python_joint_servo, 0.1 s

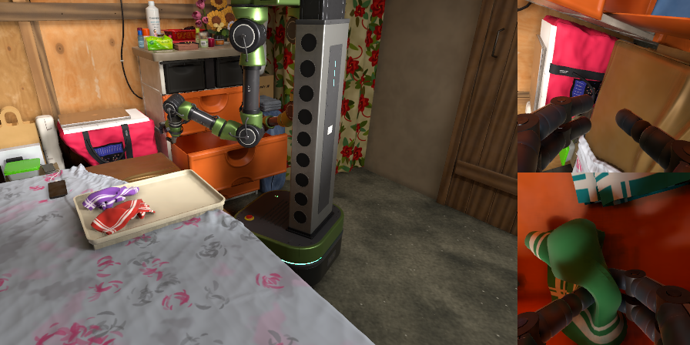R joints 23 -5 76 51 -81 82, 393 -238 381, -4 20 -98, -43 -89 -17, 4, tips 0 -12 142, 12 9 146, -12 9 146. L joints 19 -6 120 17 -101 -28, 532 267 660, 81 -29 -52, -53 2 -85, 21, tips 0 20 145, 12 -18 147, -12 -18 147. Torso joints 368. Base. Camera -716 1376 1192, 50 -76 -41, -84 -54 0
right.servo_j([0.406, -0.089, 1.335, 0.883, -1.421, 1.430])
right.gripper.move(0.004)
right.move_thumb(0.000, -0.012, 0.142)
right.move_index(0.012, 0.009, 0.146)
right.move_middle(-0.012, 0.009, 0.146)
left.servo_j([0.339, -0.107, 2.090, 0.298, -1.770, -0.483])
left.gripper.move(0.021)
left.move_thumb(0.000, 0.020, 0.145)
left.move_index(0.012, -0.018, 0.147)
left.move_middle(-0.012, -0.018, 0.147)
torso.move(0.368)
base.move(0.000, 0.000, 0.000)

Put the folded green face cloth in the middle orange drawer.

right.servo_j([0.408, -0.088, 1.336, 0.777, -1.406, 1.449])
right.gripper.move(0.000)
right.move_thumb(0.000, 0.008, 0.132)
right.move_index(0.012, -0.011, 0.136)
right.move_middle(-0.012, -0.012, 0.135)
left.gripper.move(0.020)
left.move_middle(-0.012, -0.019, 0.146)
